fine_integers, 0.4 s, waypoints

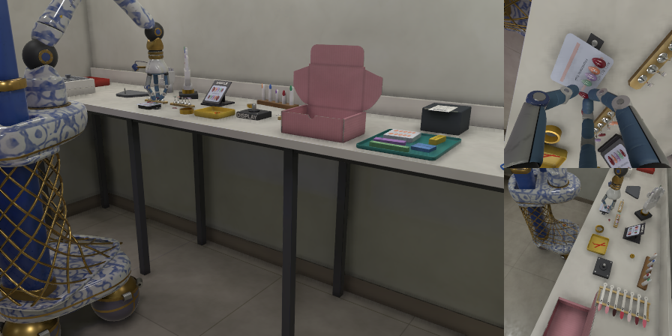R 404 -265 847, 0 0 -100, 91 -42 0, 12, tips 0 -24 147, 8 5 147, -8 4 147. Base. Camera -1387 -1100 1153, 92 23 -30, 24 -97 -1
40429,-26509,84696,26474,16891,-12,1228,0,-2443,14654,761,474,14731,-783,449,14653,0,0,0

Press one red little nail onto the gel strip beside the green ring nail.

40388,-26487,84222,26482,16911,-32,931,0,-2308,14628,732,361,14658,-673,400,14671,-4,3,0
